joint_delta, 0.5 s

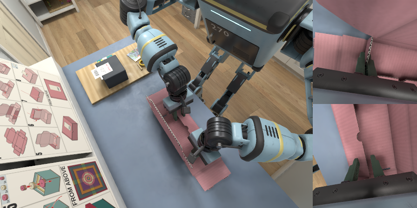R joints 126 8 -108 93 91 -59 9, 485 68 31, 10 23 -97, 97 -23 4, 30. L joints 97 45 -73 102 65 -83 40, 561 220 17, 25 -6 -97, -25 -97 0, 3. Torso joints 365. Camera 723 239 687, -28 -38 -88, -73 68 -6

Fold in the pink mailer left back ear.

R540515533550517466534501 L493490491485499503491497
